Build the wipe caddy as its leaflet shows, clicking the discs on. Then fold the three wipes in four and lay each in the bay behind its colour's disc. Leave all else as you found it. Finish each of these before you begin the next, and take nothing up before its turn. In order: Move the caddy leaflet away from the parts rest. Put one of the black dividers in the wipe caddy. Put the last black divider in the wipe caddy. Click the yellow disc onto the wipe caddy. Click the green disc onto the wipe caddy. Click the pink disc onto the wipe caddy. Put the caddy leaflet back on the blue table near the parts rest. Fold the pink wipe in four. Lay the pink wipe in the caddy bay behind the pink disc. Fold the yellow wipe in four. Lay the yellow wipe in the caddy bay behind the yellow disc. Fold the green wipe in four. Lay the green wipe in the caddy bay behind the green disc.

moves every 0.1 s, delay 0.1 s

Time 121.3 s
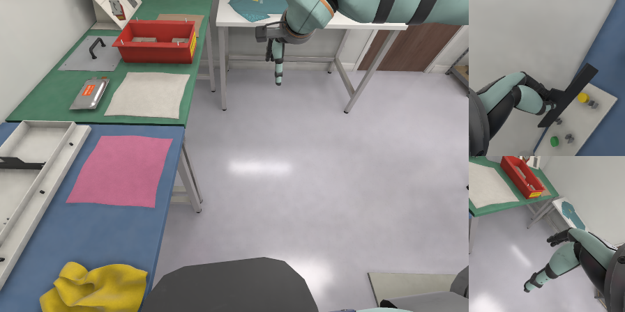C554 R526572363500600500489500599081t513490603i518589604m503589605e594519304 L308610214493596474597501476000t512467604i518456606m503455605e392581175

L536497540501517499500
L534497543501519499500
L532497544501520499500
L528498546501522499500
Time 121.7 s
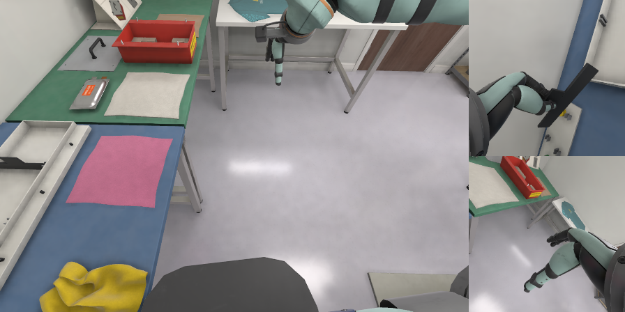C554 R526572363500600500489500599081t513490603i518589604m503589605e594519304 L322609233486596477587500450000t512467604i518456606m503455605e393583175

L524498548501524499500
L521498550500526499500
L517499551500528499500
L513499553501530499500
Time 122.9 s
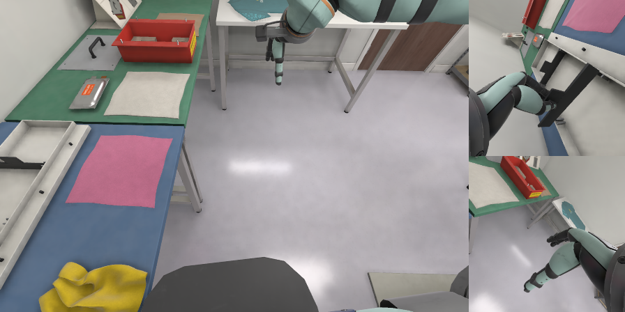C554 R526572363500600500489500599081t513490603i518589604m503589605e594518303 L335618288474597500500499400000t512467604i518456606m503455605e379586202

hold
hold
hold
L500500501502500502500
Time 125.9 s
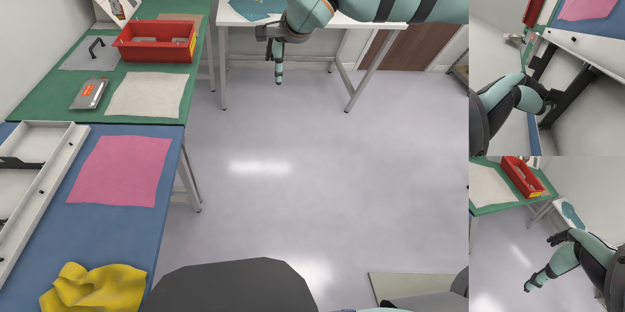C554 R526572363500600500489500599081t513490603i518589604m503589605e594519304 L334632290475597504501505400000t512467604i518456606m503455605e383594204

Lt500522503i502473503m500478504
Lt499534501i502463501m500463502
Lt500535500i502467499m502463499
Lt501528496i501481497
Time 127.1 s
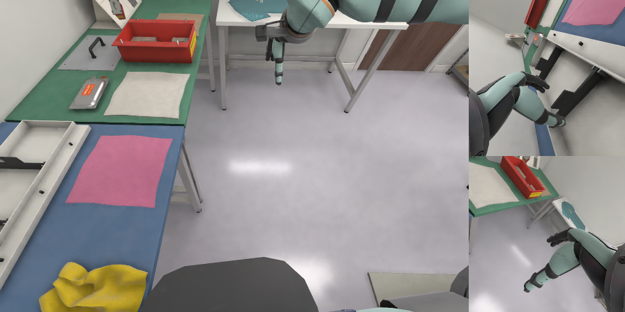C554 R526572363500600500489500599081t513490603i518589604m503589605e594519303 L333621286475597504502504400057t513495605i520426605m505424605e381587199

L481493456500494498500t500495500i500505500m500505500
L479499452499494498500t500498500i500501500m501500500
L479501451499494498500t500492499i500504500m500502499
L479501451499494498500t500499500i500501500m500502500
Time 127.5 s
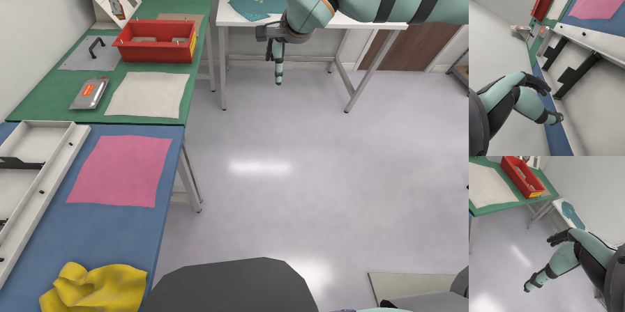C554 R526572363500600500489500599081t513490603i518589604m503589605e594519304 L323618264479598501512504401046t513489605i520432605m506430605e384585189

L479500451499493499500t500495500i500504500m500504500
L479500452499493499500t500502500i500499500m500501500
L479500452499494498500i500499500e504498492
L480501452499494498500m500499500
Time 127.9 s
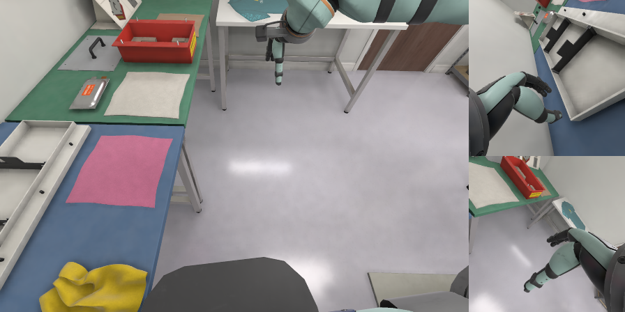C554 R526572363500600500489500599081t513490603i518589604m503589605e594519304 L315619245481598499521503402041t513487605i520434605m506433605e386583184

L480501452498493499500
L479502452498493499500
L480505454499494499500
L483512461499495499500
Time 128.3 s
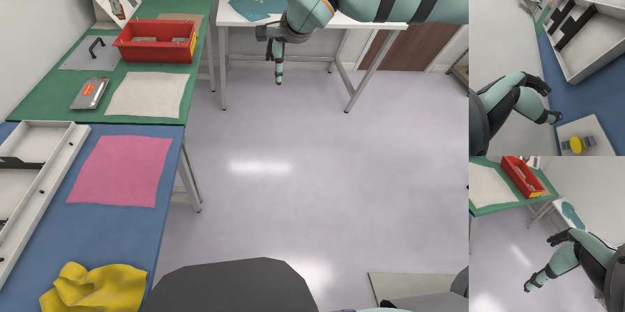C554 R526572363500600500489500599081t513490603i518589604m503589605e594519304 L304621221485599496531501405044t513489604i520432605m506432605e386580182

L487518469
L492518480499499500500
L496515489
L498508494
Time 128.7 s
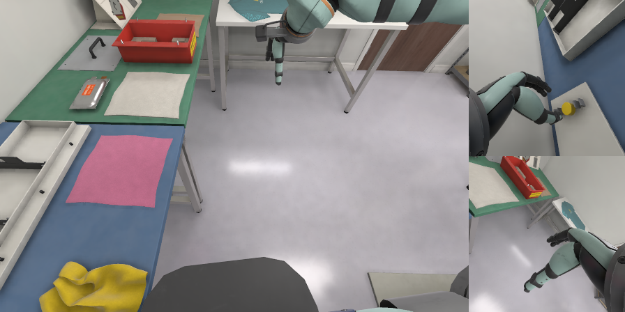C554 R526572363500600500489500599081t513490603i518589604m503589605e594519304 L300628212486599495534500406044t513489604i520432605m506432605e384581186

hold
hold
hold
hold
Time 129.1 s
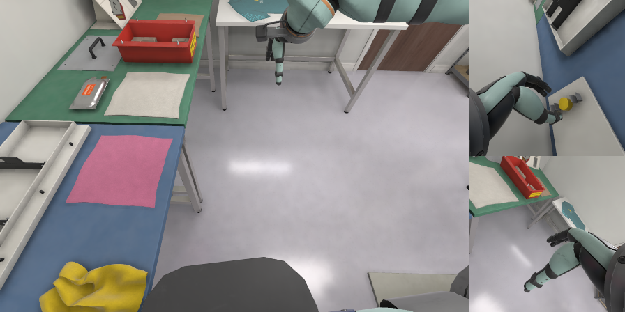C554 R526572363500600500489500599081t513490603i518589604m503589605e594519304 L300629211485599495534500406044t513489604i520432605m506432605e383581187

L500506501t500495500i500505500m500505500
L499513502
L500516502t500495500i500505500
L501516501t500496500i500505500m500505500
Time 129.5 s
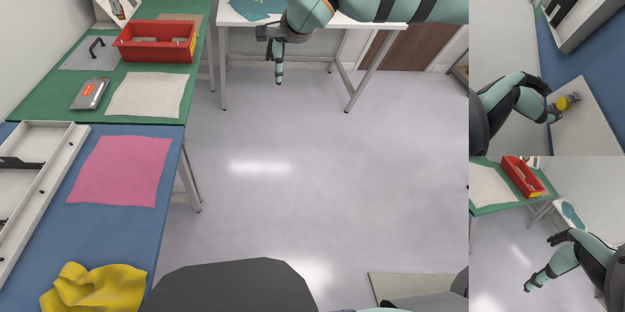C554 R526572363500600500489500599081t513490603i518589604m503589605e594519304 L299634212485599495534500406036t513485604i520436605m506436605e383583190

L501513500t500496500i500505500m500505500
L501509499t500496500i500505500
Lt500496500i500505500m500505500
L501499499t500496500i500505500m500504500
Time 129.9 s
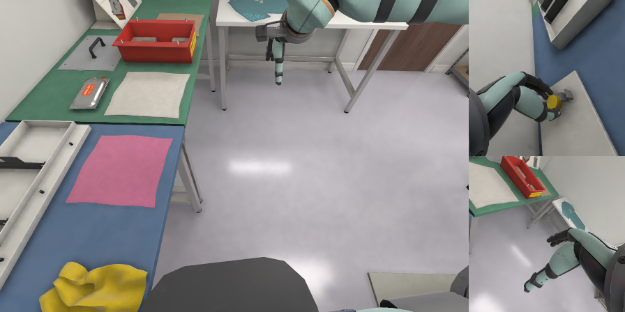C554 R526572363500600500489500599081t513490603i518589604m503589605e594519304 L299640212485599495534500406026t513481604i520442605m505442605e382584192

Lt500496500i500505500m500504500
Lt500501500i500500499m500505500
Lt500493498i499503499m500503499
Lt501485496i499507498m500505498
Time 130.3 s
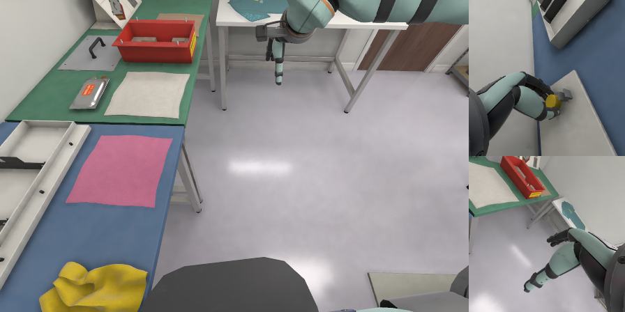C554 R526572363500600500489500599081t513490603i518589604m503589605e594519304 L299640212485599495534500406024t513481605i520444605m506445605e382584192

Lt502481495i499508498m499506497
Lt501486497i499507499m499505498
Lt501486497i499508498m500506498
Lm500506498
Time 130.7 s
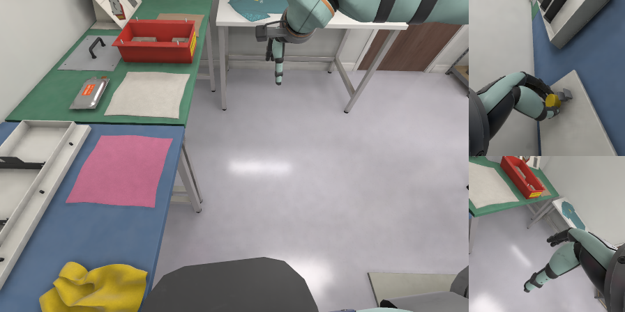C554 R526572363500600500489500599081t513490603i518589604m503589605e594519304 L299640212485599495534500406021t513478604i520444605m505445605e382584192

L502496500
L503485500
L504473502
L511465508t501485496
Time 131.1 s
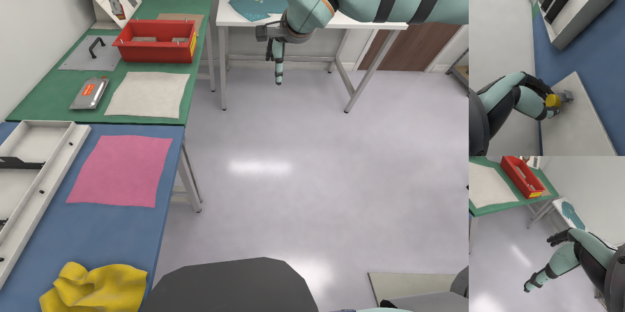C554 R526572363500600500489500599081t513490603i518589604m503589605e594519304 L300634213485599495534500406021t513478604i520445605m505445605e384583189

L521463515t501483495i498509497m500507497
L531474523501501500500t502481494i498510497m500508497
L537488530501502500500i498511497
L540494533501502499500
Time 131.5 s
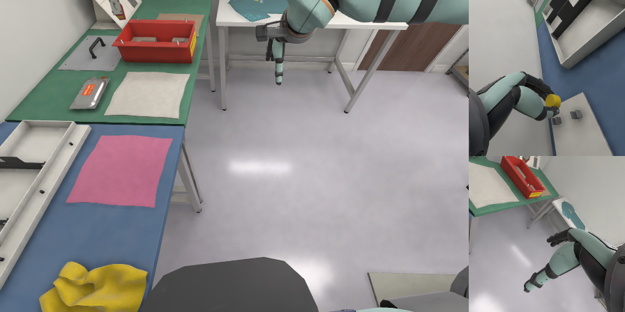C554 R526572363500600500489500599081t513490603i518589604m503589605e594519304 L310623221484599494533500406020t512478604i520445605m505445605e391583177

L540496533501502499500
L540497532501502499500
L541497532501503499500e510506494
L541496532e507505497
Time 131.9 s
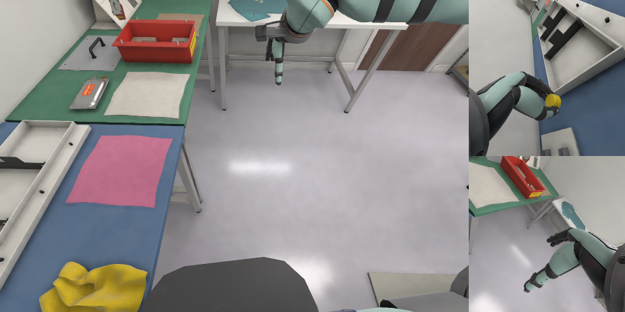C554 R526572363500600500489500599081t513490603i518589604m503589605e594519304 L327622236484599495531500405020t513478604i520445606m505445605e397585172

L540496533501502499500e504505500
L540496533e502505502
L540497533500502499500e500505503
L539497532500503500500
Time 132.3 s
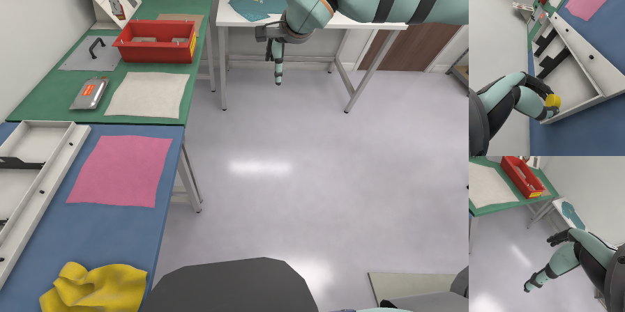C554 R526572363500600500489500599081t513490603i518589604m503589605e594519304 L344621251485599495528500404020t513477604i520445606m505445605e398587173

L538499530
L533505526501502499500
L527510522
L520512515
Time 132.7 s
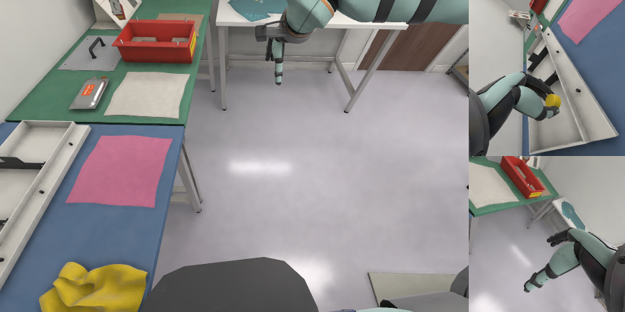C554 R526572363500600500489500599081t513490603i518589604m503589605e594519304 L360624265485599496525500403020t513477604i520445606m505445605e397591177

L512510509
L506505504
hold
hold
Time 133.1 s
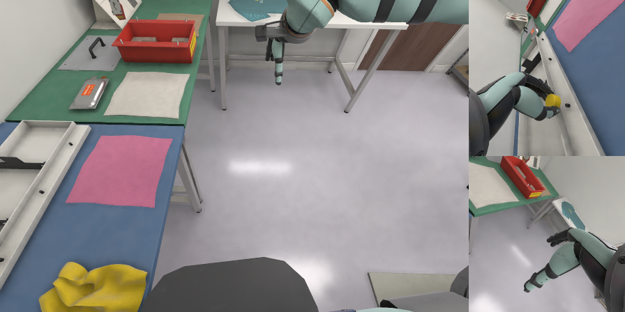C554 R526572363500600500489500599081t513490603i518589604m503589605e594519304 L364627268485599496525500403020t513477604i520445606m505445605e398594178

hold
hold
L502507498e507508501
L502514497
L502514497
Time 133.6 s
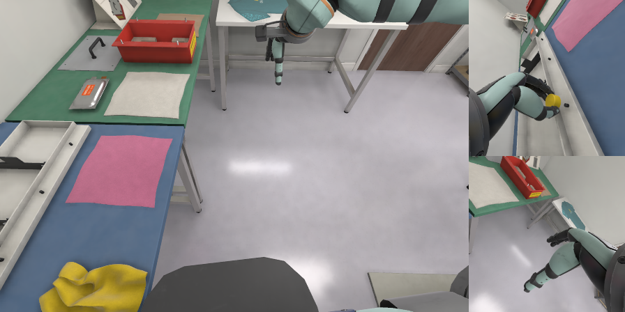C554 R526572363500600500489500599081t513490603i518589604m503589605e594519304 L364631267485599496525500403020t513477604i520445606m505445605e400596178

L502511498
L501506499
hold
L500500499
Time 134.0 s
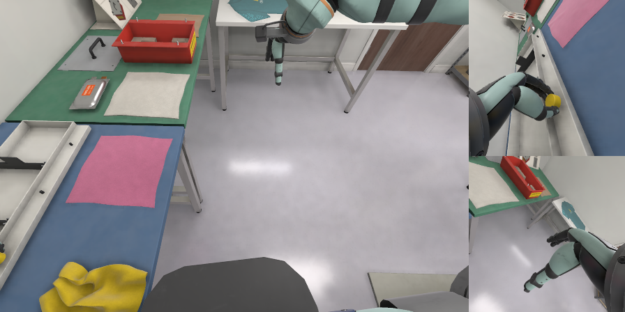C554 R526572363500600500489500599081t513490603i518589604m503589605e594519304 L364634267485599496525500403020t513477604i520445606m505445605e402598179

L501501499
L501502499
L501502499
L501502499
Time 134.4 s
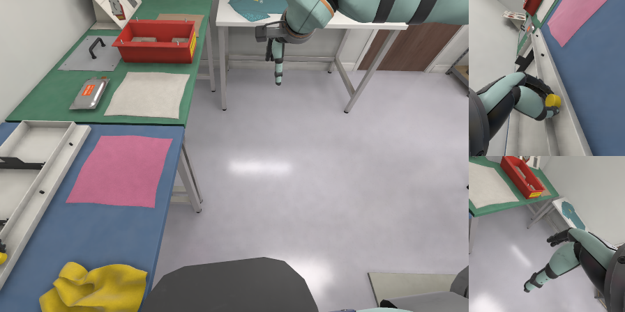C554 R526572363500600500489500599081t513490603i518589604m503589605e594519304 L364636267485599496525500403020t513477604i520445606m505445605e403598179

L501503499
L501502500
L500502499
L500502499t503481494
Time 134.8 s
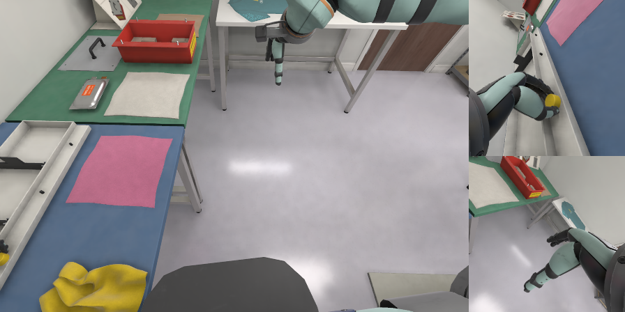C554 R526572363500600500489500599081t513490603i518589604m503589605e594519304 L364637267485599496525500403020t512478604i520445605m505445605e403599179

hold
L500501499
L500499499
L500498499
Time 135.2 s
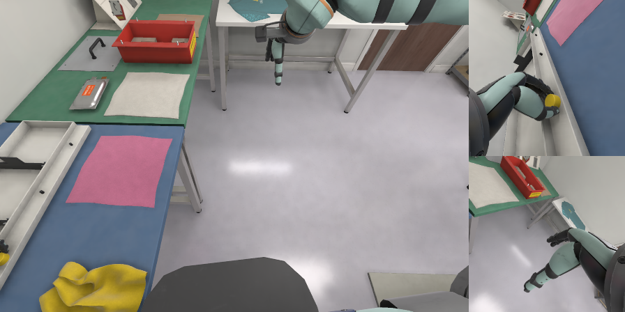C554 R526572363500600500489500599081t513490603i518589604m503589605e594519304 L364637267485599496525500403020t513478604i520445605m505446605e403599179

L501497499
L501497499
hold
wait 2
Lt502485496i499508498m500506498
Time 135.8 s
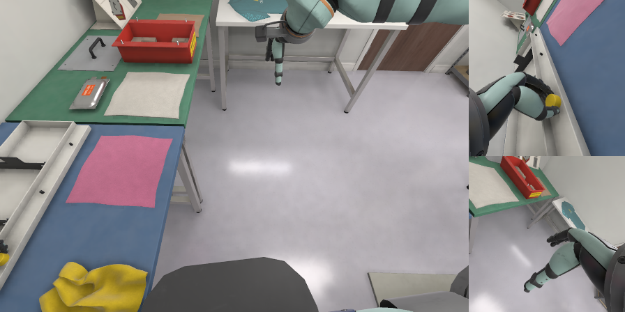C554 R526572363500600500489500599081t513490603i518589604m503589605e594519304 L364636267485599496525500403023t513480605i521444606m505444605e403599179

Lt501495499i500503499m500502499
Lt500501500i500499500m500499500
Lt500501500i500499500m500499500
Lt500502500i499498500m500498500
Lt500502500i500498500m500498500
Lt500505500i500493500m500494500
Lt500509500i500489500m500489500
hold
Lt500505500i500495500m500494500
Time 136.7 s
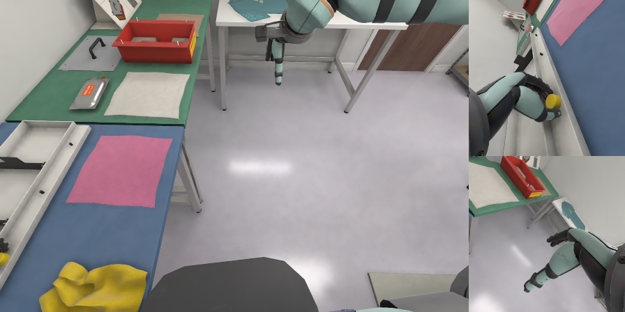C554 R526572363500600500489500599081t513490603i518589604m503589605e594519304 L364636267485599496525500403041t513487605i520434606m505434605e403599179

hold
hold
L501496499
L501484499
L499472498500499500500
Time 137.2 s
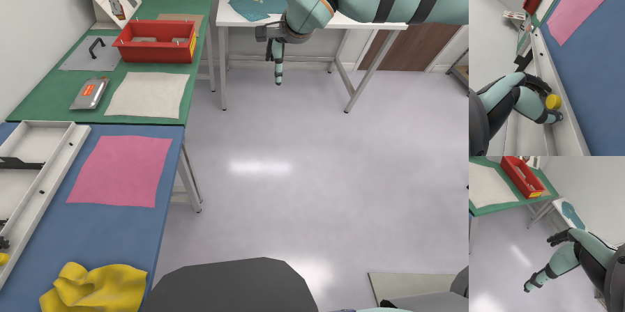C554 R526572363500600500489500599081t513490603i518589604m503589605e594519304 L364634267485599496525500403044t513489605i520432606m505433605e402597178

L491466489500494500500e491485493
L482467479501489499500
L473478470501484498500
L467491463501480498500
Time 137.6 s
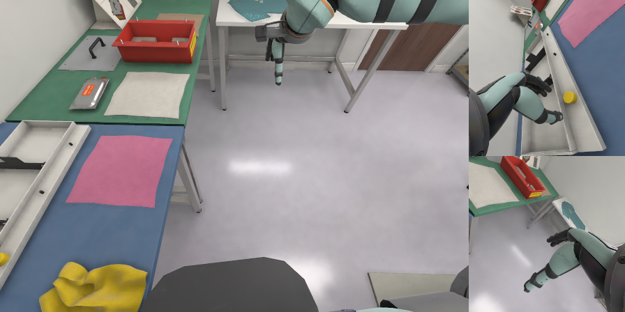C554 R526572363500600500489500599081t513490603i518589604m503589605e594519304 L358622261487599495537501407044t513489605i520432606m505433605e400590173

L464496460502478499500
L464497459501478499500e510500491
L465497459501478499500
L466497458501477499500
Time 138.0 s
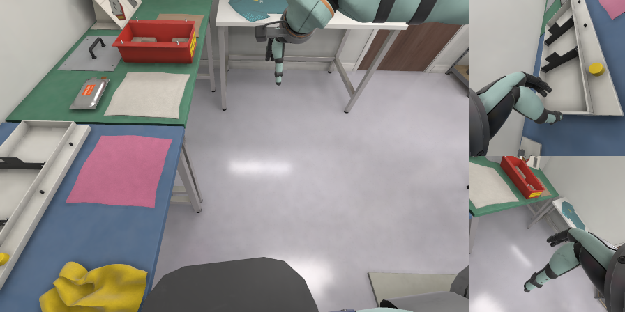C554 R526572363500600500489500599081t513490603i518589604m503589605e594519304 L343620243492599494565501424044t513489605i520432606m505433605e404589169

L468497457501477499500
L469497456501477499500
L471498454502476500500
L472498453502476500500e503502499
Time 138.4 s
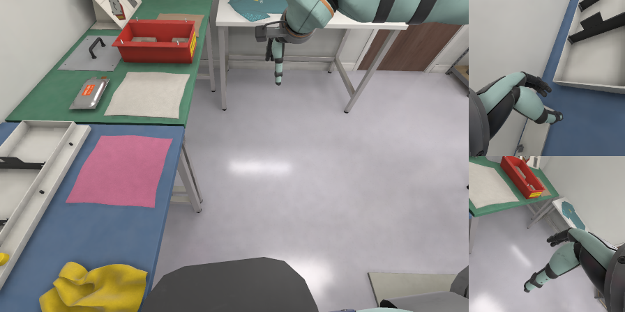C554 R526572363500600500489500599081t513490603i518589604m503589605e594519304 L328619224496600495587500451044t513489605i520432606m505433605e405587167

L474498452501476500500
L476499452501476500500
L477499451501475500500
L478500451501475501500
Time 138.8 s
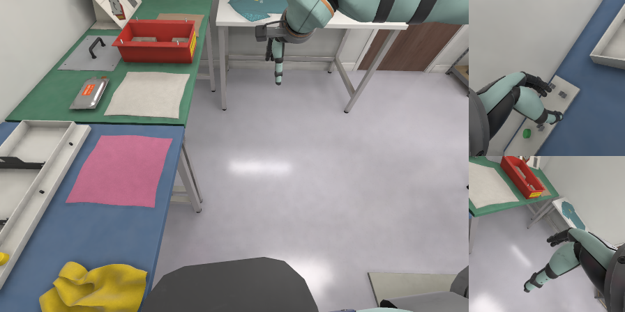C554 R526572363500600500489500599081t513490603i518589604m503589605e594519304 L317619204499600497599500485044t513489605i520432606m505433605e405586167

L479500450501475501500
L479500450501475500500
L479502452500477500500
L480505455500479501500
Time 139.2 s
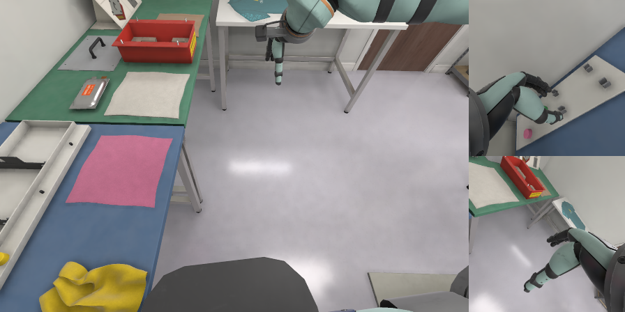C554 R526572363500600500489500599081t513490603i518589604m503589605e594519304 L307620182501600500597499523044t513489605i520432606m505433605e400584168

L483512462500484501500
L486518470499491501500
L490517478499496501500
L494514487
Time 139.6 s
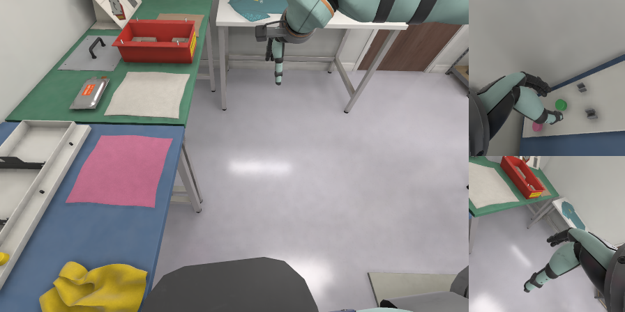C554 R526572363500600500489500599081t513490603i518589604m503589605e594519304 L300627166500600501591499542044t513489605i520432606m505433605e395583173

L498508493
hold
hold
L499506500t500496500i500503500m500503500
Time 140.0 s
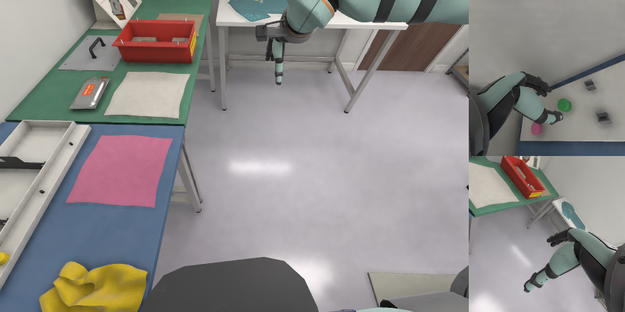C554 R526572363500600500489500599081t513490603i518589604m503589605e594519304 L299629164500600500591500542044t513489605i520432606m505433605e394583174

L497514500t500493500i500506500m500505500
L497517500
L499516500t499495500i500506500m500505500
L501513500t499495500i500507500m500505500
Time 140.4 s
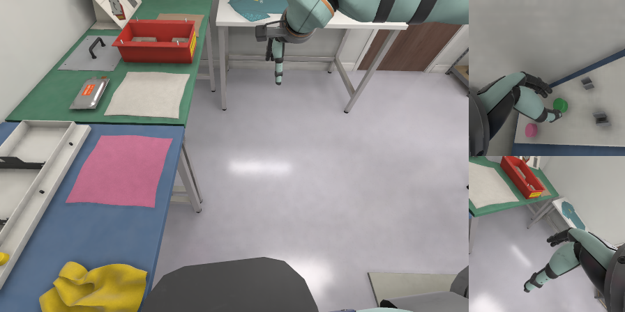C554 R526572363500600500489500599081t513490603i518589604m503589605e594519304 L297637164500600500591500542032t513483605i520438606m505438605e392585177

L502509499i500507500m500505500
Lt500495500i500507500m500505500
L501500499t500495499m500505500
Lt500500499i499502499m500505500
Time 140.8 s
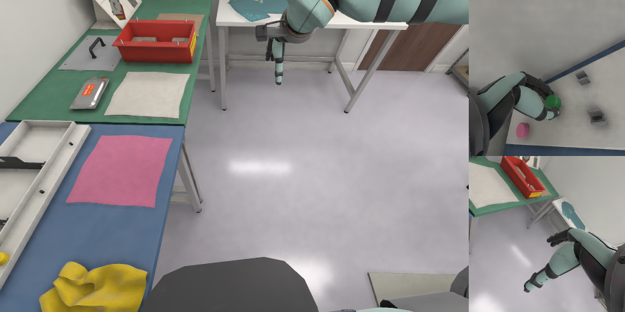C554 R526572363500600500489500599081t513490603i518589604m503589605e594519304 L298640164500600500591500542024t512480605i521444606m505443605e392586178

Lt500498499i499503499m500501500
Lt501490498i499507498m500503499
L501498500t502481495i499510497m500505497
Lt503477493i498512496m499508496
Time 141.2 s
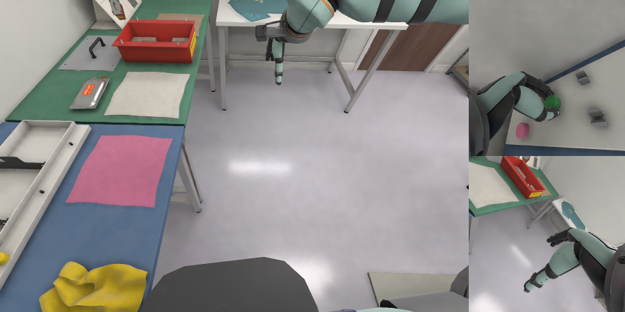C554 R526572363500600500489500599081t513490603i518589604m503589605e594519304 L298640164500600500591500542021t512479604i521446606m506445605e392586178

hold
Li498512496
hold
L501496499t502484495i499510497m500505498
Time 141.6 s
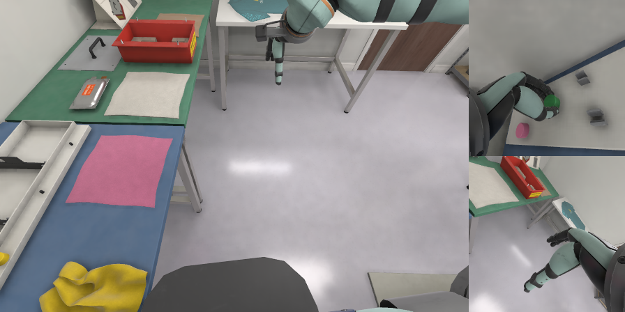C554 R526572363500600500489500599081t513490603i518589604m503589605e594519304 L298640164500600500591500542020t512478604i521446605m505445604e392586178

L501484501t502486497m501505499
L503471505
L508463515500503500500
L513462527500507500500t502483495
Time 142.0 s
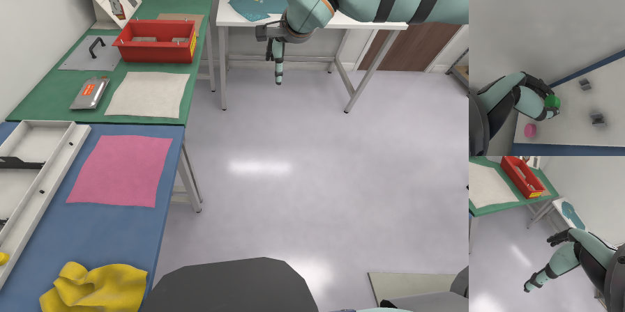C554 R526572363500600500489500599081t513490603i518589604m503589605e594519304 L300627170499600500592501539020t512479605i521446605m506445605e395584174

L517474539500511499500t502481494i497511497m499507497
L520487547500513499500t503479493i497512496m499508496
L521494551501514499500
L522496551501515499500m500508497
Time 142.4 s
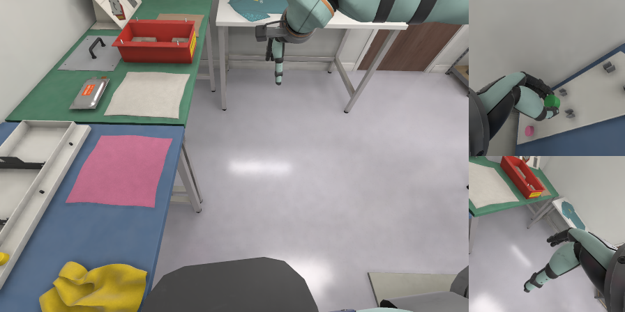C554 R526572363500600500489500599081t513490603i518589604m503589605e594519304 L308622190500600499598501520020t512478604i520446606m505445604e400586170

L522495551501515499500
L522495550501515499500
L522495550501515500500e500508506
L522495551501515499500e498508508
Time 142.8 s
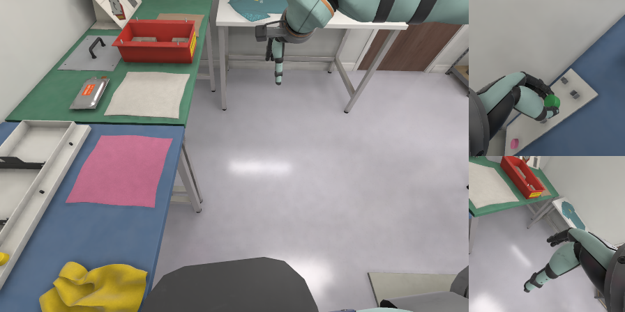C554 R526572363500600500489500599081t513490603i518589604m503589605e594519304 L315621210499600499600501501020t512478604i520446606m505445605e401590172

L522495552501515499500
L522494551501515499500
L522494551501515499500
L521495551501515500500
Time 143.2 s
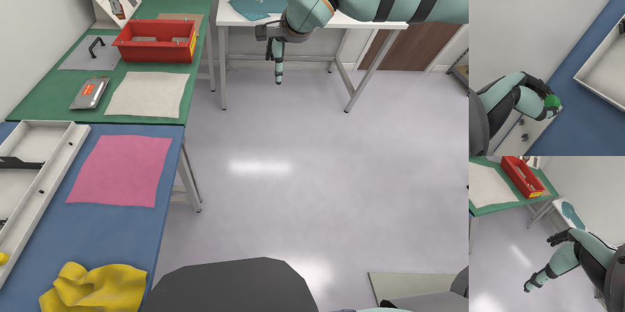C554 R526572363500600500489500599081t513490603i518589604m503589605e594519304 L325619233500600500598500478020t512478604i520446606m505445605e398591176

L521496551501515500500
L521496551501515499500
L520496551501515499500
L520496552500515500500
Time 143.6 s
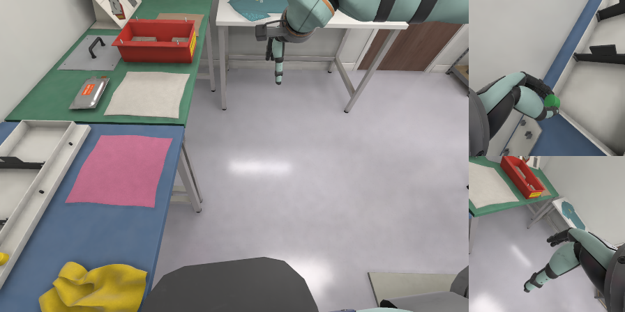C554 R526572363500600500489500599081t513490603i518589604m503589605e594518304 L334618259500600500589500455020t512478604i520446606m505445605e392591184

L520497552500515500500e485503529
L519498551501515500500e487504532
L518498551501514500500e487502533
L518498551501514500500e487501535
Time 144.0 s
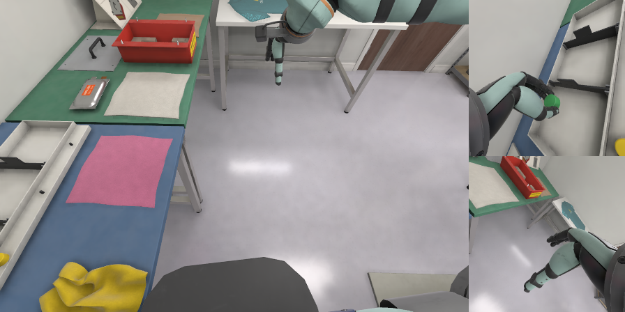C554 R526572363500600500489500599081t513490603i518589604m503589605e594519304 L342618282500600499577500436020t512478604i520446606m505445605e385593198

L518499551501514499500e488501537
L518499552501514499500e490501540
L517499553501514500500e493501542
L517499552501514500500e496501544
